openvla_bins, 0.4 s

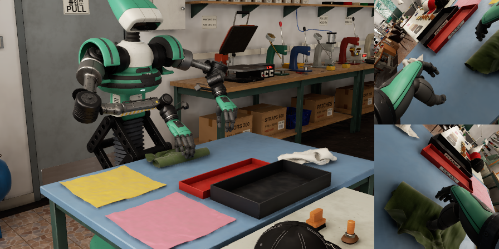R -12 113 1757, 2 97 24, 65 17 -74, 71, tips 15 5 125, 21 89 125, 4 91 125, -13 93 122, -28 94 107. L 161 11 1890, 1 98 22, -44 -19 88, 60, tips 15 -9 124, 24 -84 125, 6 -84 125, -10 -40 66, -21 -39 59. Base. Camera 555, -1 -97 -23

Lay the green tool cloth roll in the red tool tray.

128 138 131 128 128 128 204 128 128 128 128 129 128 128 128 128 128 128 128 128 128 129 128 128 128 128 128 128 161 128 128 128 128 128 128 128 128 128 128 128 128 128 128 128 128 128 128
